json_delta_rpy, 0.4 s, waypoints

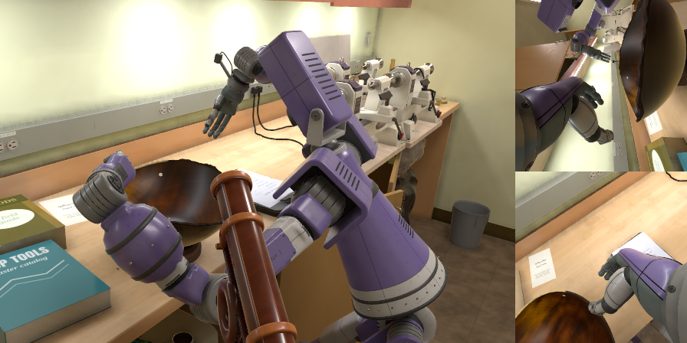R 462 -95 273, 28 62 -73, 32 -78 -54, 57, tips 15 11 124, 21 83 125, 4 83 125, -13 83 122. L 520 349 252, 81 -42 -40, 29 89 -35, 58, tips 15 -10 124, 21 -83 125, 3 -83 125, -13 -83 122. Camera -70 1194 662, 26 -90 -35, -95 -30 7

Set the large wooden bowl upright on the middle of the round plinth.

{"right": {"position": {"x": 0.8, "y": -4.0, "z": 3.7}, "thumb": {"thumb_x": 0.1, "thumb_y": 0.1, "thumb_z": 0.0}, "index": {"index_x": 0.0, "index_y": 0.2, "index_z": 0.0}, "middle": {"middle_x": 0.0, "middle_y": 0.1, "middle_z": 0.0}, "ring": {"ring_x": 0.1, "ring_y": 0.0, "ring_z": 0.2}}, "left": {"position": {"x": 3.3, "y": -0.6, "z": 3.4}, "rotation": {"roll": -0.8, "pitch": -1.3, "yaw": -1.1}, "thumb": {"thumb_x": 0.3, "thumb_y": 0.2, "thumb_z": 0.0}, "index": {"index_x": -0.1, "index_y": -0.6, "index_z": -0.1}, "middle": {"middle_x": 0.0, "middle_y": -0.1, "middle_z": 0.0}, "ring": {"ring_x": 0.0, "ring_y": -0.1, "ring_z": 0.0}}}
